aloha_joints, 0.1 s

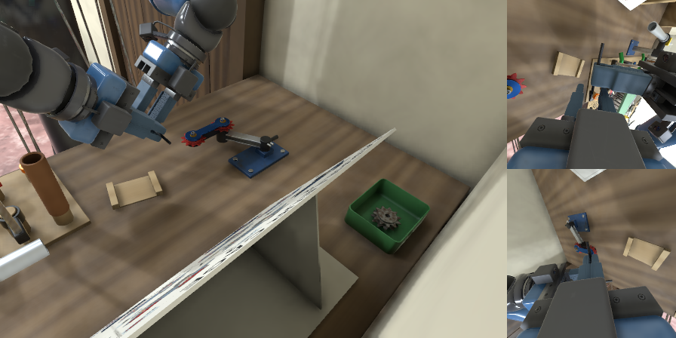R joints -9 -3 105 44 -92 15, 411 -3 967, 0 71 -71, 0 -71 -71, 3. L joints -12 -10 110 44 -89 15, 368 -4 959, 0 -71 -71, -1 -71 71, 30. Torso joints 797. Base. Camera 808 -184 1276, -51 53 -68, 68 73 6
[-0.210, -0.167, 1.916, 0.764, -1.555, 0.269, 0.32, -0.163, -0.053, 1.829, 0.773, -1.606, 0.258, 0.03, 0.797, 0.000, 0.000, 0.000]

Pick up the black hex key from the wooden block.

[-0.210, -0.166, 1.915, 0.764, -1.555, 0.269, 0.00, -0.163, -0.052, 1.829, 0.772, -1.607, 0.259, 0.00, 0.797, 0.000, 0.000, 0.000]
